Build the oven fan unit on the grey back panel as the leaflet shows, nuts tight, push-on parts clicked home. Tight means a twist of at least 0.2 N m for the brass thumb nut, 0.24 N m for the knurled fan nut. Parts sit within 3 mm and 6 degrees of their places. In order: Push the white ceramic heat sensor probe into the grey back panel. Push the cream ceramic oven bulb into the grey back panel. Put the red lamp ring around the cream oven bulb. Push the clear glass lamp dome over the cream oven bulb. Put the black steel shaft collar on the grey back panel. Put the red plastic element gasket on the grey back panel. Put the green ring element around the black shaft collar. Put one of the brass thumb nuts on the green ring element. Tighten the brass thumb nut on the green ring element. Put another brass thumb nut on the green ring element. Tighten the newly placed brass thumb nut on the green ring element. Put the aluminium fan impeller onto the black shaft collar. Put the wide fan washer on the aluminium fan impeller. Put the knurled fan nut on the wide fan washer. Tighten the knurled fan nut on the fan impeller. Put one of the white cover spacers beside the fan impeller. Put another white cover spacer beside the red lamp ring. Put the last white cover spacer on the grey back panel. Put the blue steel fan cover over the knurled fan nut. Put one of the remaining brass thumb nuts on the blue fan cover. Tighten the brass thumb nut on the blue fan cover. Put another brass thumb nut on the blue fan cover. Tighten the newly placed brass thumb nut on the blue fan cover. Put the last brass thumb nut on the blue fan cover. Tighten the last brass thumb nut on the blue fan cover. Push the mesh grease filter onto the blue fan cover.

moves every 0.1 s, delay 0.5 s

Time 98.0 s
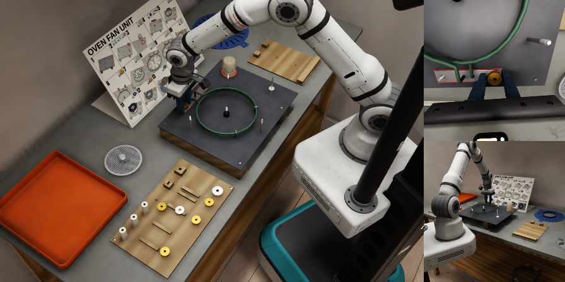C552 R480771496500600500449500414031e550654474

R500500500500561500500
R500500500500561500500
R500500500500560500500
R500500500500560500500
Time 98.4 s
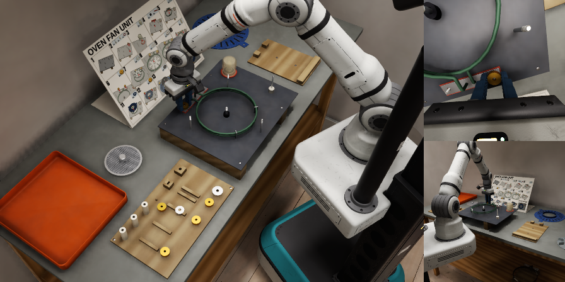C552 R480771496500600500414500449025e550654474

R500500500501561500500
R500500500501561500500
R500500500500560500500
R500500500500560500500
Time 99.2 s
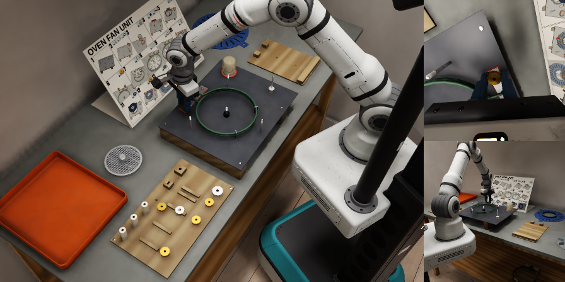C552 R480771496500600500458500591025e550654474

R500500500500560500500
R500500500500560500500
R500500500500560500500
R500500500500561500500
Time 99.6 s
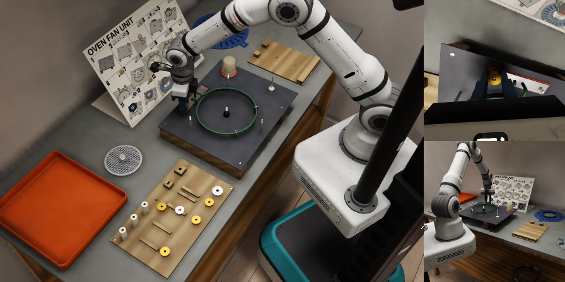C552 R480771496500600500549500587025e550654474

R500500500500561500500
R500500500500560500500
R500500500500560500500
R500500500500560500500
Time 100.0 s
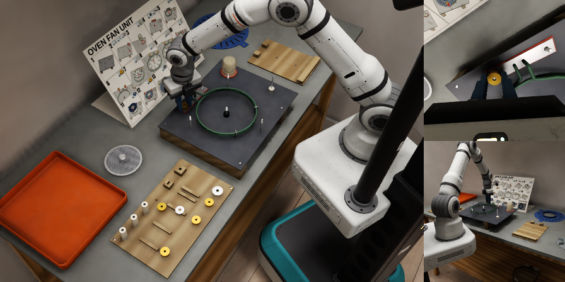C552 R480771496500600500594500533025e550654474

R500500500500561500500
R500499500500561500500
R500499500500560499500
R500499500500556499500
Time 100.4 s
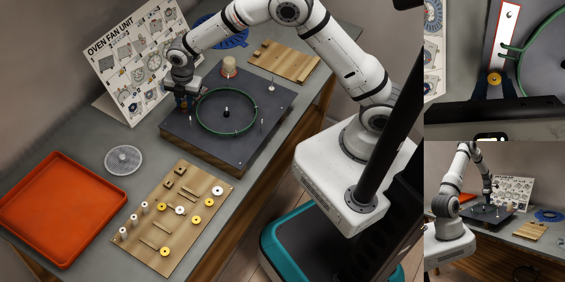C552 R480771496500600500588500452025e550654474

R500499500500537500500
R500499500500516500500
hold
hold
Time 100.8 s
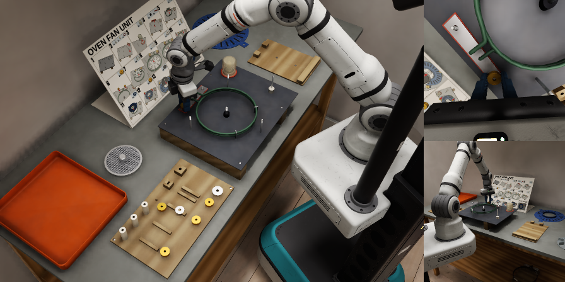C552 R480771496500600500524500403025e550654474

hold
hold
hold
hold
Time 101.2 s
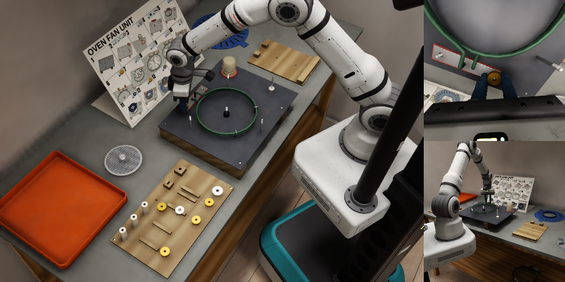C552 R480771496500600500491500400024e550654474

hold
R500498500500500500510
R500498500500495500507
R500498500500476500500
R500499500500455500500
R500501500500443500500
R500501500500440500500
R501500500500440500500
R501499500500439500500
R500500500500439500500
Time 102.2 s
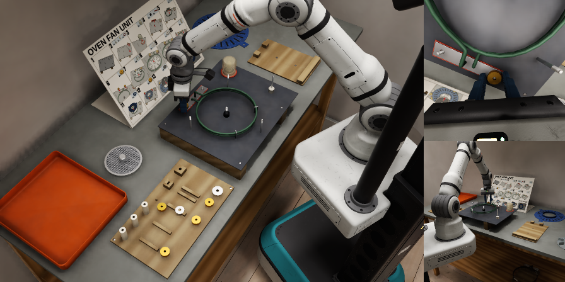C552 R480771496500600500511500401031e550654474

R500500500499440500500
R500500500499440500500
R500500500500440500500
R500500500500439500500
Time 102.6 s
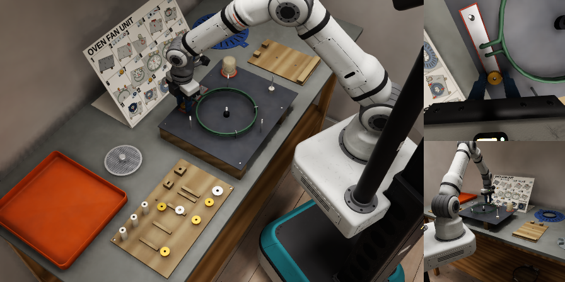C552 R480771496500600500581500441031e550654474

R500500499500439500500
R500499500500440500500
R500499500500440500500
R500499500500440500500
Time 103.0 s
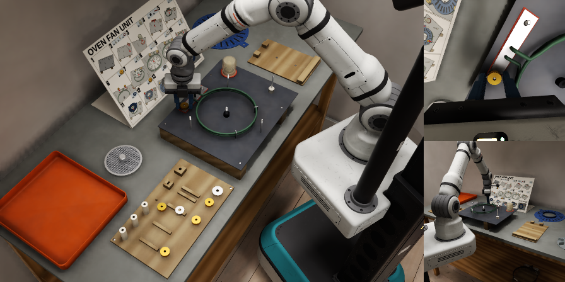C552 R480771496500600499598500520031e550654474

R500500500500440500500
R500500500500440500500
R500500500500439500500
R500500500500439500500
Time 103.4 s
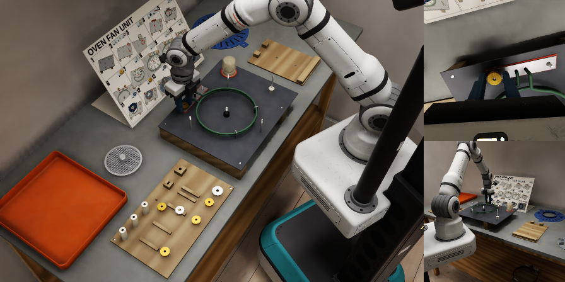C552 R480771496500600500542500591031e550654474

R501500500500440500500
R501500500500440500500
R500500500500440500500
R500499500500439501500
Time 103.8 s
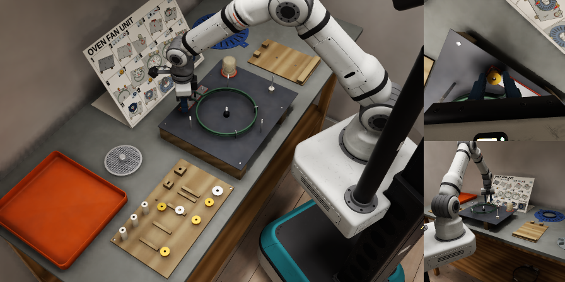C552 R480771496500600500471501596031e550654474

R500499500500439501500
R500499500500440500500
R500500500500440500500
R500501500500440500500
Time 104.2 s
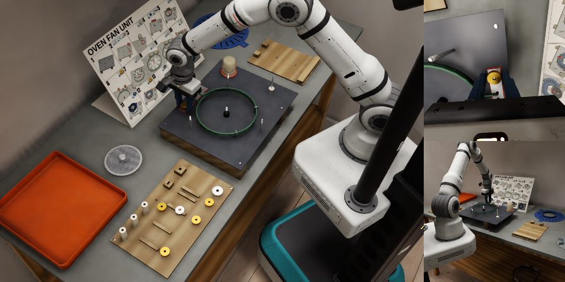C552 R480771496501600500406501533031e550654474

R500500500500443500500
R500500500500463500500
R500500499500484500500
hold
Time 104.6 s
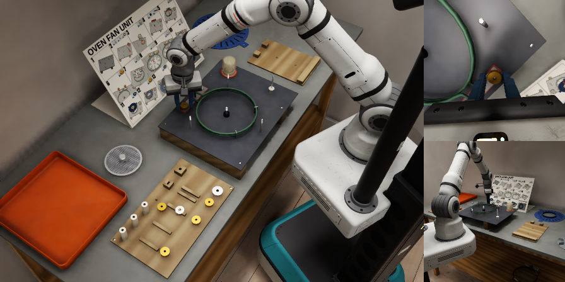C552 R480771496500600500408500462031e550654474

R500499500
hold
R500500500500501500468
hold
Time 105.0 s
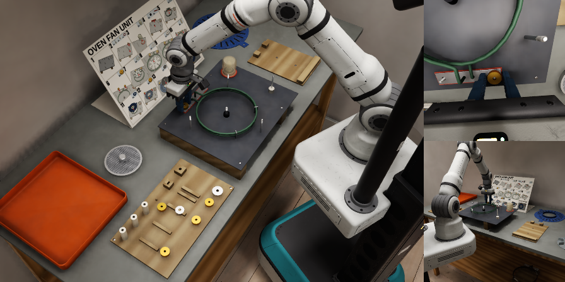C552 R480771496500600500449500414031e550654474

R500500500500513500500
R500499500500535500500
R500499500500553500500
R500499500500560500500
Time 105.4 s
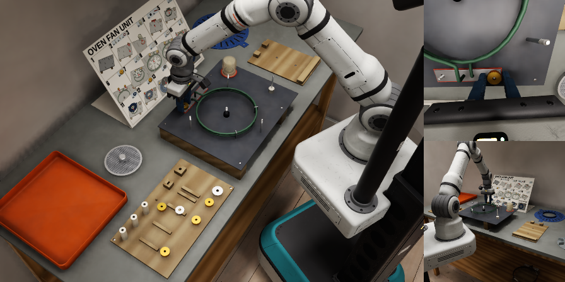C552 R480771496500600500450500414031e550654474

R500499500500561500500
R500499500500561500500
R500499500500560500500
R500499500500560500500
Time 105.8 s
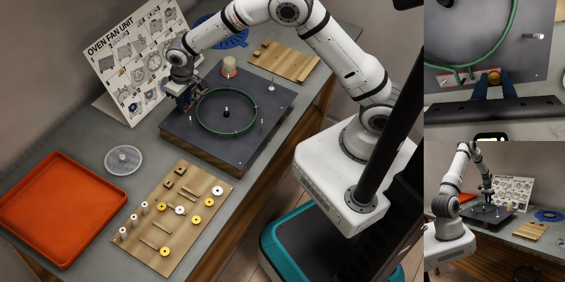C552 R480771496500600500426500433024e550654474

R500499500500560500500
R500499500500561500500
R500499500500561500500
R500499500500560500500
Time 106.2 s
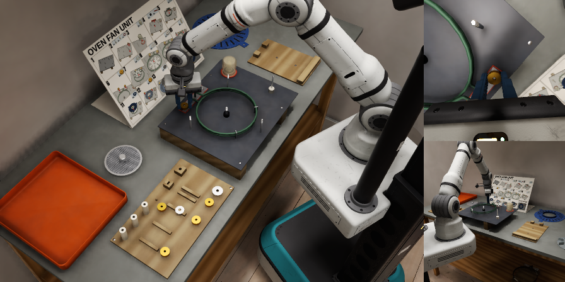C552 R480771496500600500400500510024e550654474

R500499500500560500500
R500499500500560500500
R500499500500561500500
R500499500500561500500
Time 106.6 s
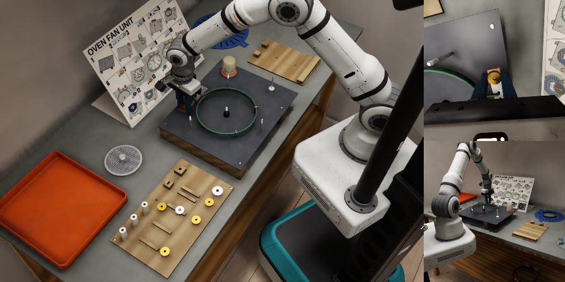C552 R480771496500600500440500580024e550654474

R500499500500561499500
R500499500500560499500
R500499500500560500500
R500499500501560500500
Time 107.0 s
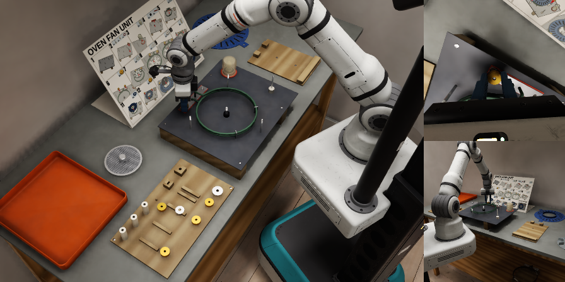C552 R480771496500600500519500598024e550654474

R500499500500560500500
R500499500500561500500
R500499500500561500500
R500499500500560500500
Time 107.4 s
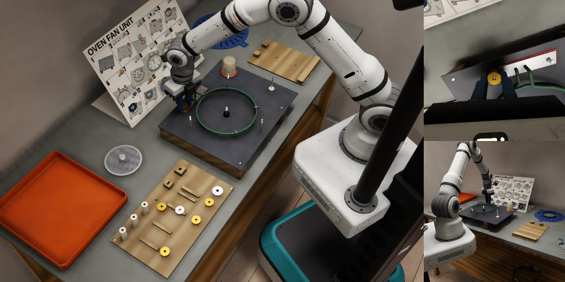C552 R480771496500600500590500543024e550654474

R500499500500560500500
R500499500500561500500
R500499500500561500500
R500499500500560500500
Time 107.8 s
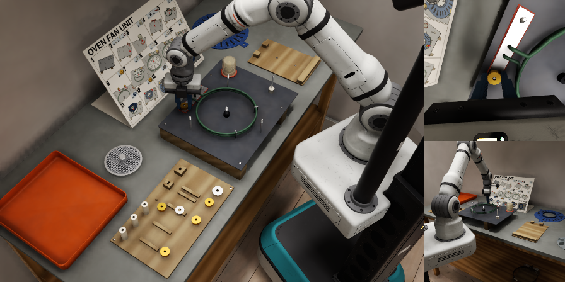C552 R480771496500600500592500461024e550654474

R500499500500548500500
R500499500500526500500
hold
hold
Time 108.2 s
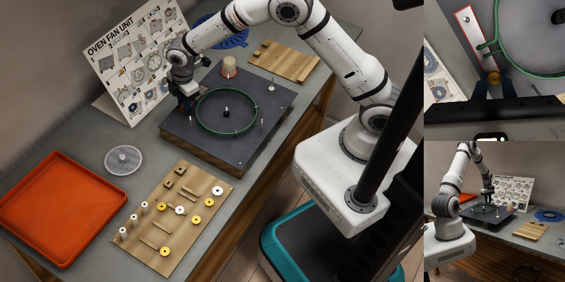C552 R480771496500600500533500406024e550654474

hold
R500499500500499500510
R500499500500495500507
R500499500500476500500
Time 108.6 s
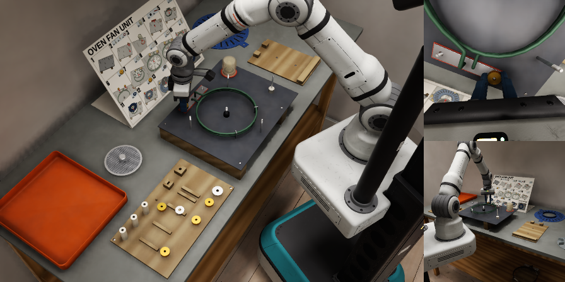C552 R480771496500600500491500400024e550654474

R500499500500455500500
R500499500500443500500
R500500500500440500500
R501500500500439500500
R501500500500439500500
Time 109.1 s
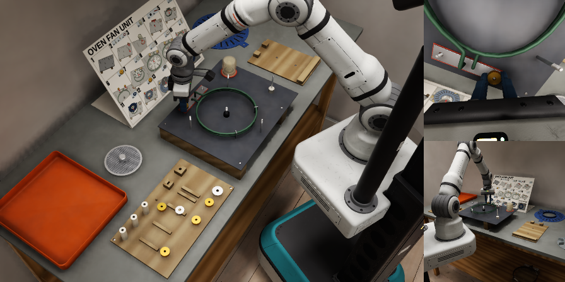C552 R480771496500600500496500400031e550654474

R500500500500440500500
R500500500500440500500
R500500500500440500500
R500499500500440500500
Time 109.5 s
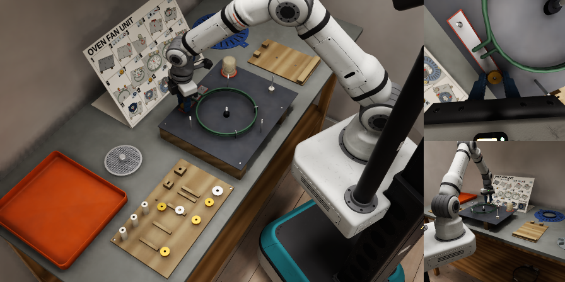C552 R480771496500600500567500425031e550654474

R500499500500440500500
R500500500500439500500
R500500500500439500500
R501500500500440500500
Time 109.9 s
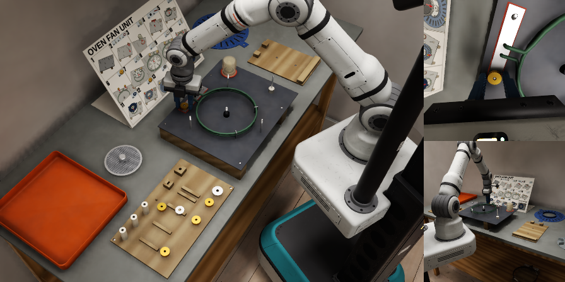C552 R480771496500600500600500510031e550654474

R501500500500440500500
R500500500500440500500
R500500500500439500500
R500500500500439500500
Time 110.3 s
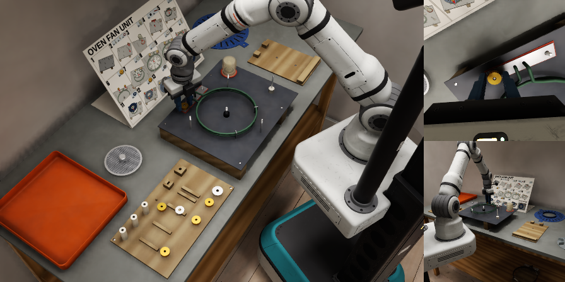C552 R480771496500600500567500574031e550654474

R500500500500440500500
R500499500500440500500
R500500499500440500500
R500499499500439500500
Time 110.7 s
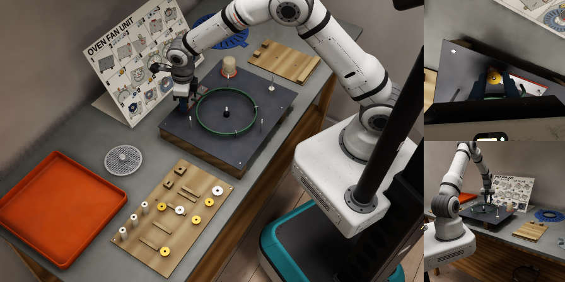C552 R480771496500600500491500600031e550654474

R500500500501440500500
R500500500500440500500
R500500500500440500500
R500499500500439500500
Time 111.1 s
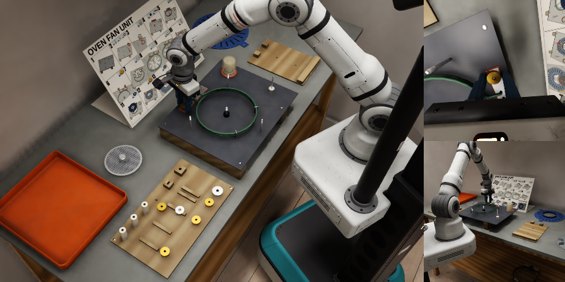C552 R480771496500600499420500560031e550654474

R500499500500439500500
R500499500500443500500
R500500500500463500500
hold
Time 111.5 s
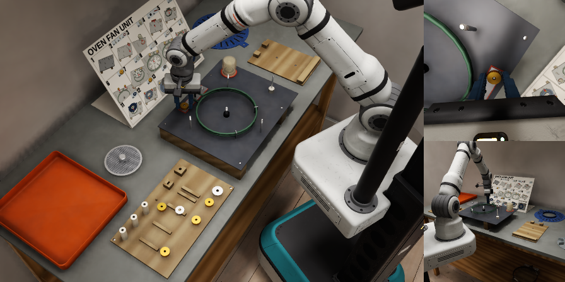C552 R480771496500600500404500471031e550654474

hold
R500500500500500500500
hold
hold
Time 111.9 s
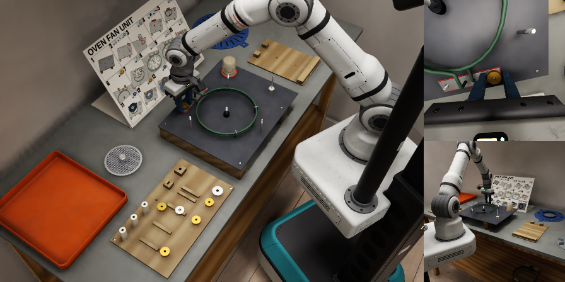C552 R480771496500600500445500417031e550654474

R500500500500501500469
R501500500500505500500
R501500500500524500500
R500499500500544501500
R500499500500557501500
R500499500500560500500
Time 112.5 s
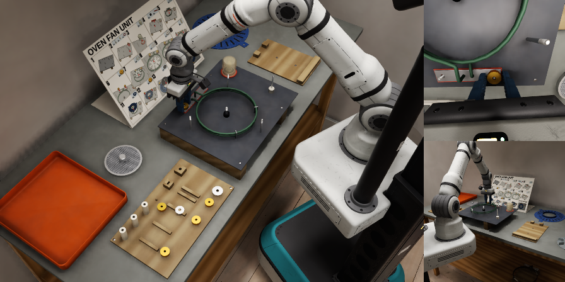C552 R480771496500600500449501414031e550654474

R500499500500560500500
R500499500500560500500
R500499500500560500500
R500499500500560500500
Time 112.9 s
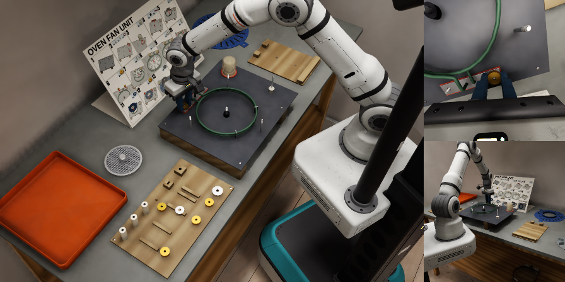C552 R480771496500600500409500458023e550654474

R500499500500559500500
R500499500500559500500
R500499500500560500500
R500499500500560500500
